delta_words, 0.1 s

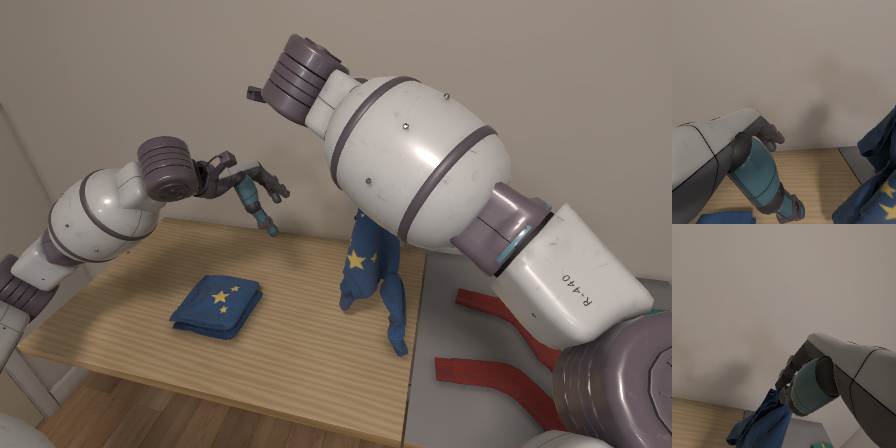R 44 268 657, 20 91 37, 51 -42 75, 0, tips 19 54 151, 30 68 155, 5 68 154. L -147 431 703, 51 86 8, -5 13 -99, 99, tips 22 -1 153, 30 -123 156, 6 -116 155. Camera 752, -2 56 83, 100 4 0

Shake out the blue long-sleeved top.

R left 2 up 4 away 4 tipnear 2 cw 5 tipleft 1 open 1t507530485i498476489m502487494 L right 9 up 6 near 6 ccw 2 tipright 4 close 8t500497500i500507499m500504500
